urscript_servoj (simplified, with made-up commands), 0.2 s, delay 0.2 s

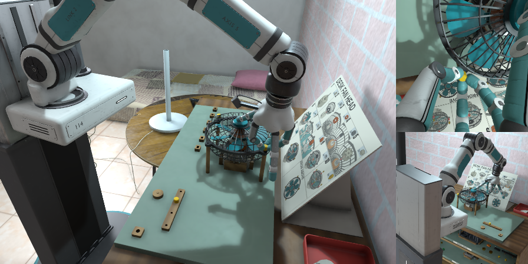R joints -8 40 84 12 62 -37, 642 133 148, -11 17 -98, 77 63 2, 7, tips 0 -10 144, 110 -35 132, 7 11 145, -7 10 145, -111 -36 131. Torso joints 674. Base. Camera 731 -505 567, -35 78 -52, 91 41 0
servoj([-0.1447, 0.6965, 1.4615, 0.2140, 1.0809, -0.6524])
rq_move(243)
set_thumb([0.000, -0.010, 0.144])
set_index([0.110, -0.035, 0.132])
set_middle([0.007, 0.011, 0.145])
set_ring([-0.007, 0.010, 0.145])
set_little([-0.111, -0.036, 0.131])
set_torso([0.674])
set_base([0.000, 0.000, 0.0000])

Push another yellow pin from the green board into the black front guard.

servoj([-0.1452, 0.7031, 1.4612, 0.2157, 1.0738, -0.6542])
rq_move(202)
set_thumb([0.000, 0.025, 0.111])
set_index([0.112, -0.036, 0.130])
set_middle([-0.014, -0.020, 0.113])
set_ring([0.014, -0.020, 0.114])
set_base([0.000, 0.000, 0.0003])
